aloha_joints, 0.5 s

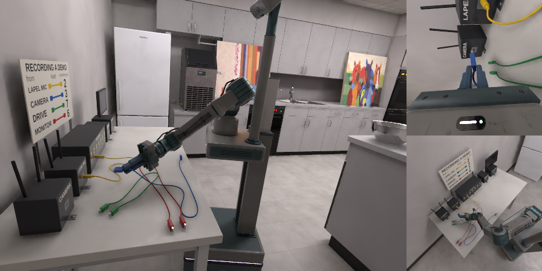R joints -94 69 -51 114 2 -55 136, 469 517 109, 64 71 -29, -15 -25 -96, 10. Torso joints 543. Base. Camera 212 1207 470, -2 -96 -29, -100 -1 8
[-1.642, 1.206, -0.897, 1.988, 0.041, -0.967, 2.377, 0.09, 0.543, 0.000, 0.000, 0.000]

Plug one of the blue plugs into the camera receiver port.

[-1.364, 1.360, -0.820, 1.594, -0.066, -1.143, 2.522, 0.00, 0.543, 0.000, 0.000, 0.000]
